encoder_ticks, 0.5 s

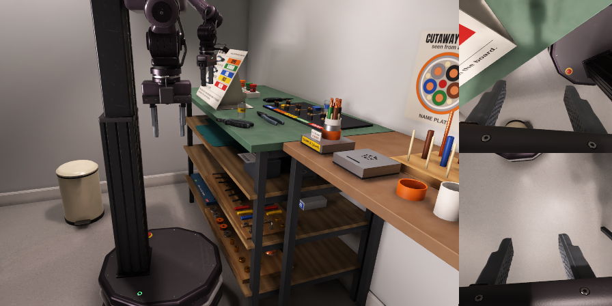R joints 0 110 -90 131 1 -21 -1, 70 -405 962, 0 1 -100, 100 1 0, 52. L joints 64 82 -109 134 -57 -32 103, 229 277 983, 0 0 -100, -50 -87 0, 66. Torso joints 930. Base. Camera 93 -1164 1187, 16 92 -35, 99 -16 2
2048,3301,1019,3540,2054,1811,2041,52,2774,2977,813,3567,1401,1684,3217,66,930,0,0,2048

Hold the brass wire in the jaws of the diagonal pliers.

2050,3300,1022,3535,2048,1816,2044,52,2775,2969,815,3568,1395,1682,3228,66,930,2,-13,1997
